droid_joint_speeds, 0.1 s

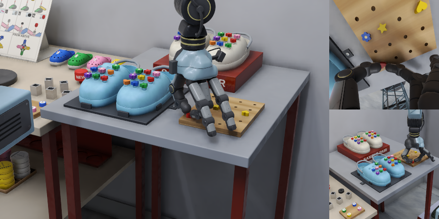R joints 3 44 -29 111 37 34 68, 610 -272 865, 0 0 -100, -58 -82 0, 9, tips 0 -19 158, 30 119 161, 0 13 160, -30 120 160. Torso joints 531. Camera -504 -618 1386, 86 32 -40, 36 -93 1

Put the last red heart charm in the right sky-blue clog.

[-0.02, -0.03, -0.03, 0.00, -0.03, 0.04, 0.02, 1.00, 0.000, 0.000, 0.000, 0.000, 0.000, 0.000, 0.000, 0.000, 0.000, 0.000, 0.000, 0.000, 0.000]
